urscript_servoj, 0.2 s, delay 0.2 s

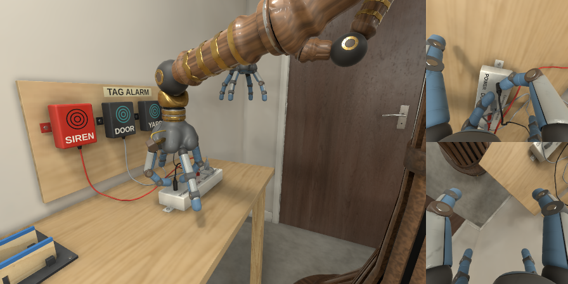R joints -62 23 43 97 -15 -112 -2, 585 43 291, 1 3 -100, 95 30 2, 195, tips 0 -110 179, 109 0 179, 0 109 179, -109 0 179. L joints -55 -34 60 95 30 -74 -106, 395 515 63, 7 -1 -100, 17 99 1, 22, tips 0 21 163, 135 0 166, 0 -21 162, -135 0 166. Torso joints 731. Base. Camera -78 767 302, 75 -62 -23, -64 -77 -1
servoj([-1.0797, 0.3937, 0.7475, 1.7000, -0.2614, -1.9586, -0.0408]) # right
rq_move(0) # right
set_thumb([0.000, -0.110, 0.179]) # right
set_index([0.109, 0.000, 0.179]) # right
set_middle([0.000, 0.109, 0.179]) # right
set_ring([-0.109, 0.000, 0.179]) # right
servoj([-0.9650, -0.5856, 1.0462, 1.6625, 0.5230, -1.2949, -1.8515]) # left
rq_move(226) # left
set_thumb([0.000, 0.021, 0.163]) # left
set_index([0.135, 0.000, 0.166]) # left
set_middle([0.000, -0.021, 0.162]) # left
set_ring([-0.135, 0.000, 0.166]) # left
set_torso([0.731])
set_base([0.000, 0.000, 0.0000])

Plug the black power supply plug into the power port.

servoj([-1.0806, 0.3925, 0.7477, 1.7030, -0.2608, -1.9600, -0.0405]) # right
servoj([-0.7661, -0.7437, 0.8566, 2.0072, 0.4096, -1.2957, -1.5572]) # left
rq_move(222) # left
set_thumb([0.000, 0.024, 0.163]) # left
set_index([0.145, 0.000, 0.158]) # left
set_middle([0.000, -0.023, 0.162]) # left
set_ring([-0.145, 0.000, 0.158]) # left
set_base([0.000, 0.000, 0.0002])
